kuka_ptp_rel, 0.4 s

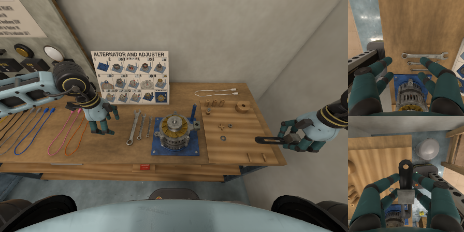R joints 104 108 -96 133 -88 98 28, 300 -404 185, 0 0 -100, -100 5 0, 21, tips 18 -19 130, 19 19 131, -19 19 130, -19 -19 130. L joints 108 72 -108 128 -86 86 54, 379 258 164, 1 0 -100, 100 0 1, 55, tips 19 35 132, 19 -36 131, -19 -35 131, -19 35 131. Torso joints 741. Base. Head 0 54. Camera 124 -1 579, 58 0 -81, 0 -100 0

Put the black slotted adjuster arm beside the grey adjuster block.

R: PTP_REL {A1 -1.57, A2 -11.73, A3 0.16, A4 -0.08, A5 1.50, A6 -2.88, A7 -4.17}
R: GRIP(6.4)
L: PTP_REL {A1 0.03, A2 0.07, A3 0.01, A4 0.13, A5 -0.01, A6 0.02, A7 0.06}
L: GRIP(54.6)
